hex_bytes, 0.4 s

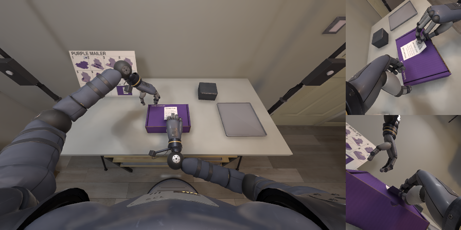R -10 521 346, -1 53 85, -5 -85 53, 0, tips 15 40 124, 21 51 126, 4 52 125, -12 49 121, -28 49 109. L -132 494 436, -12 99 -8, -97 -14 -21, 47, tips 15 -16 125, 21 -78 125, 4 -78 125, -12 -78 122, -28 -81 109. Base. Head 0 54. Camera 920, 0 81 58, 100 0 0

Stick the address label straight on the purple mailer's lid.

8027F5801873806802FFF80080080080080080080080080080080080080080080089B70381980080080082E800800800800800800800800800800800800800800800800800800800800
